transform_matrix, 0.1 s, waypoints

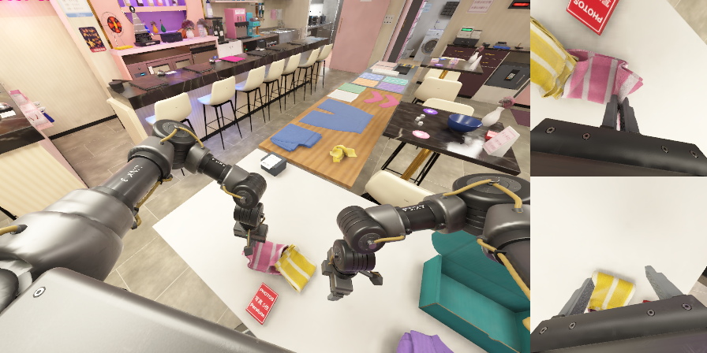R 346 -138 111, 0 0 -100, -99 -11 0, 90. L 402 145 100, 0 0 -100, -2 100 0, 7. Base. Head 15 45. Camera 129 22 754, 68 18 -71, 26 -97 0
right matrix: 0.105 -0.994 0.000 0.346 -0.994 -0.105 0.003 -0.138 -0.003 -0.001 -1.000 0.111; gripper: 0.090
left matrix: -1.000 -0.021 -0.004 0.402 -0.021 1.000 -0.001 0.145 0.004 -0.001 -1.000 0.100; gripper: 0.007
base: 0.000 0.000 0.000
head: 0.264 0.785

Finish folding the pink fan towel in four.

right matrix: 0.105 -0.994 0.000 0.347 -0.994 -0.105 0.004 -0.138 -0.004 -0.001 -1.000 0.111
left matrix: -1.000 -0.021 0.000 0.402 -0.021 1.000 0.000 0.139 0.000 0.000 -1.000 0.099; gripper: 0.005
head: 0.267 0.785
